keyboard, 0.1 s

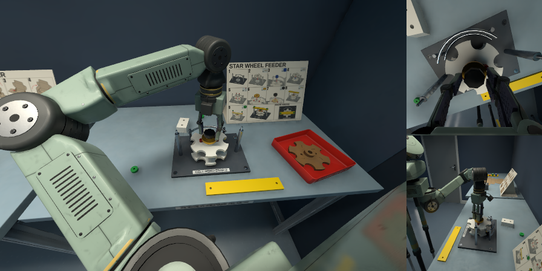R 23 327 368, 1 100 0, 95 -1 -31, 51. Base. Head -25 43. Camera 462, 0 69 73, 100 0 0

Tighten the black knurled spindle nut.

> q12
